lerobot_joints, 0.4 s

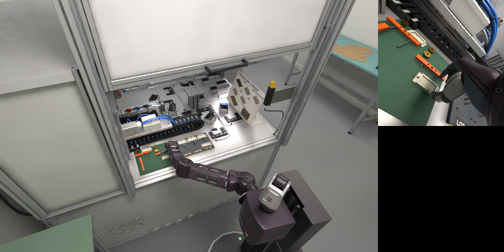R joints 94 24 114 69 -92 -31 -17, 396 -654 53, 0 0 -100, 16 -99 0, 24, tips 13 14 104, 12 65 105, 5 36 62, -8 34 55, -18 33 50. Torso joints 666. Base. Camera 460 328 1252, -16 -71 -69, -98 22 0
{"j1.pos": 94.1, "j2.pos": 24.4, "j3.pos": 113.7, "j4.pos": 69.3, "j5.pos": -92.2, "j6.pos": -31.3, "j7.pos": -17.0, "grip.pos": 30, "thumb_x.pos": 12.7, "thumb_y.pos": 13.8, "thumb_z.pos": 103.9, "index_x.pos": 12.3, "index_y.pos": 65.5, "index_z.pos": 105.1, "middle_x.pos": 5.1, "middle_y.pos": 36.2, "middle_z.pos": 62.0, "ring_x.pos": -8.2, "ring_y.pos": 33.7, "ring_z.pos": 55.4, "little_x.pos": -17.5, "little_y.pos": 33.1, "little_z.pos": 49.8, "t1.pos": 666.0, "forward.pos": 0.0, "left.pos": 0.0, "turn_left.pos": 0.0}

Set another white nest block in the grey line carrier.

{"j1.pos": 92.5, "j2.pos": 25.1, "j3.pos": 114.8, "j4.pos": 68.2, "j5.pos": -91.0, "j6.pos": -30.5, "j7.pos": -17.4, "grip.pos": 31, "thumb_x.pos": 12.7, "thumb_y.pos": 13.7, "thumb_z.pos": 103.9, "index_x.pos": 12.2, "index_y.pos": 65.6, "index_z.pos": 105.1, "middle_x.pos": 5.1, "middle_y.pos": 36.2, "middle_z.pos": 62.1, "ring_x.pos": -8.2, "ring_y.pos": 33.7, "ring_z.pos": 55.4, "little_x.pos": -17.3, "little_y.pos": 33.1, "little_z.pos": 49.9, "t1.pos": 666.0, "forward.pos": 0.0, "left.pos": 0.0, "turn_left.pos": 0.0}
